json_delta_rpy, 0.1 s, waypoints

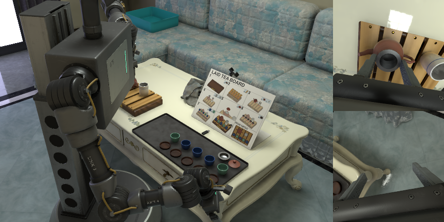R 559 -189 547, 47 15 -87, 13 -99 -9, 110. L -84 751 579, -1 1 -100, 81 -59 -1, 57. Base. Camera 522 -1007 1505, -17 82 -54, 98 21 0

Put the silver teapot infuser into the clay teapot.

{"right": {"position": {"x": 0.0, "y": 0.3, "z": 0.6}, "rotation": {"roll": -0.1, "pitch": 0.2, "yaw": -0.2}}, "left": {"position": {"x": -0.1, "y": 0.2, "z": -1.7}, "rotation": {"roll": -0.5, "pitch": -0.5, "yaw": 0.2}, "grip": 0.48}, "base": {"forward": 0.0, "left": 0.1, "turn_left": 0.0}}
